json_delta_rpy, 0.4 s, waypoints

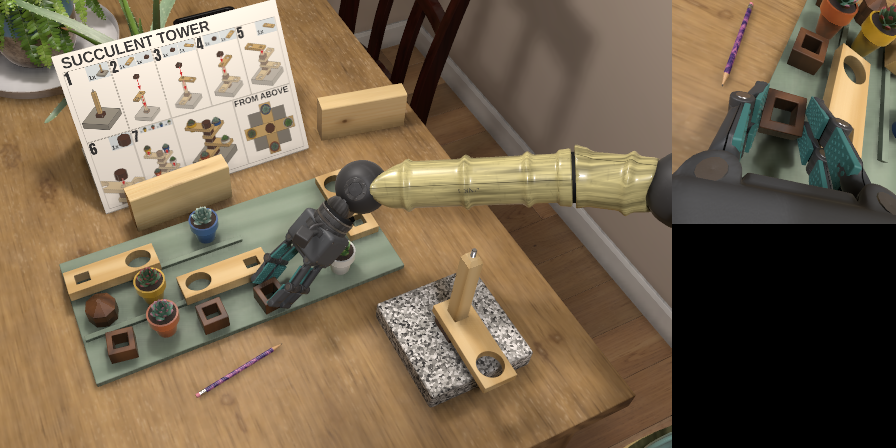R 788 29 46, -8 72 -69, 99 13 2, 43. Camera 94 272 1123, 56 -29 -78, -43 -90 2

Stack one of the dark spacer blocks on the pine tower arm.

{"arm": {"position": {"x": -1.6, "y": -1.4, "z": 27.5}, "rotation": {"roll": -0.2, "pitch": 0.0, "yaw": 0.0}, "grip": 0.30}}
